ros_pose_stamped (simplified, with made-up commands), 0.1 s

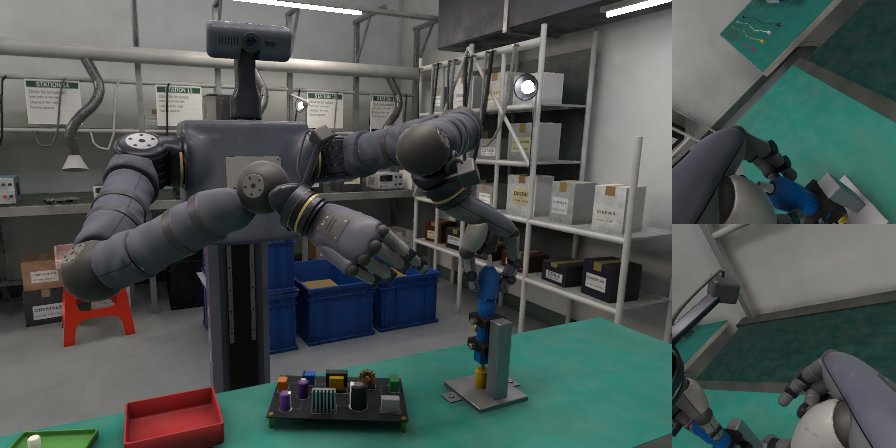R 622 84 220, 0 83 -56, 100 -1 0, 18, tips 15 24 125, 15 70 125, 6 44 74, -10 40 66, -22 39 59. L 619 225 174, 0 0 -100, -20 -98 0, 26, tips 14 -25 124, 24 -66 126, 6 -66 125, -10 -43 56, -22 -42 51. Base. Camera 1148 -252 381, -90 39 -18, 40 92 0
right_pose: {position: {x: 0.6222, y: 0.0836, z: 0.2198}, orientation: {x: -0.627, y: -0.621, z: -0.333, w: 0.332}}
right_gripper: {position: 0.0179}
right_thumb: {thumb_x: 0.0147, thumb_y: 0.0238, thumb_z: 0.1246}
right_index: {index_x: 0.0153, index_y: 0.0697, index_z: 0.1254}
right_middle: {middle_x: 0.0061, middle_y: 0.0437, middle_z: 0.0741}
right_ring: {ring_x: -0.0101, ring_y: 0.0404, ring_z: 0.0661}
right_little: {little_x: -0.0216, little_y: 0.0394, little_z: 0.0595}
left_pose: {position: {x: 0.6191, y: 0.2246, z: 0.1739}, orientation: {x: -0.995, y: 0.099, z: -0.001, w: 0.002}}
left_gripper: {position: 0.0258}
left_thumb: {thumb_x: 0.0141, thumb_y: -0.0254, thumb_z: 0.1244}
left_index: {index_x: 0.0237, index_y: -0.0660, index_z: 0.1256}
left_middle: {middle_x: 0.0064, middle_y: -0.0663, middle_z: 0.1254}
left_ring: {ring_x: -0.0098, ring_y: -0.0427, ring_z: 0.0558}
left_little: {little_x: -0.0222, little_y: -0.0422, little_z: 0.0507}
base: {forward: 0.0000, left: 0.0000, turn_left: 0.000}

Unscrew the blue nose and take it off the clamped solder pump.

right_pose: {position: {x: 0.6218, y: 0.0839, z: 0.2200}, orientation: {x: -0.626, y: -0.622, z: -0.333, w: 0.332}}
right_gripper: {position: 0.0181}
right_thumb: {thumb_x: 0.0147, thumb_y: 0.0233, thumb_z: 0.1248}
right_index: {index_x: 0.0152, index_y: 0.0707, index_z: 0.1254}
right_middle: {middle_x: 0.0060, middle_y: 0.0434, middle_z: 0.0747}
right_ring: {ring_x: -0.0101, ring_y: 0.0405, ring_z: 0.0662}
right_little: {little_x: -0.0214, little_y: 0.0394, little_z: 0.0596}
left_pose: {position: {x: 0.6196, y: 0.2254, z: 0.1737}, orientation: {x: -0.953, y: 0.304, z: 0.000, w: -0.003}}
left_gripper: {position: 0.0351}
left_thumb: {thumb_x: 0.0151, thumb_y: -0.0204, thumb_z: 0.1244}
left_index: {index_x: 0.0237, index_y: -0.0720, index_z: 0.1256}
left_middle: {middle_x: 0.0064, middle_y: -0.0733, middle_z: 0.1255}
left_ring: {ring_x: -0.0098, ring_y: -0.0427, ring_z: 0.0588}
left_little: {little_x: -0.0212, little_y: -0.0402, little_z: 0.0537}
